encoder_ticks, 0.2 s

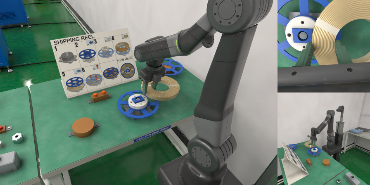R joints -13 14 105 0 53 6, 439 19 915, 13 2 -99, 12 -99 -1, 44. Torso joints 347. Base. Camera -178 408 1464, 69 -37 -62, -46 -89 2
1901,2207,3248,2043,2654,2119,44,347,0,0,2048

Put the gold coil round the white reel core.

1828,2197,3255,2047,2655,2075,34,347,0,0,2048
